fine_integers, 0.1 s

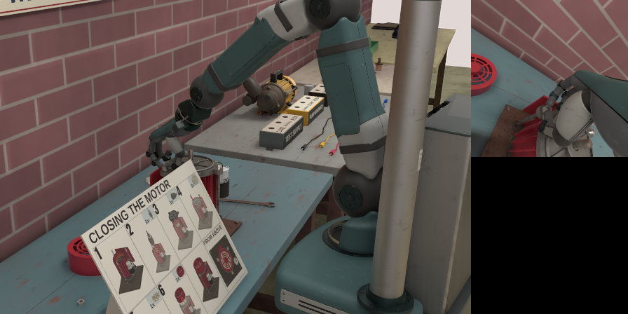R 558 -21 186, 0 0 -100, 100 -7 0, 1, tips 17 35 106, 20 58 108, 7 44 77. Base. Camera -331 1031 720, 52 -78 -34, -83 -56 2
55809,-2092,18591,22911,21442,-26,147,1650,3461,10600,2024,5772,10833,677,4445,7742,0,0,0

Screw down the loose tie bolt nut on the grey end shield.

55831,-2084,18561,22898,21468,-6,0,1850,3361,10600,1824,5772,10733,676,4446,7665,11,1,4
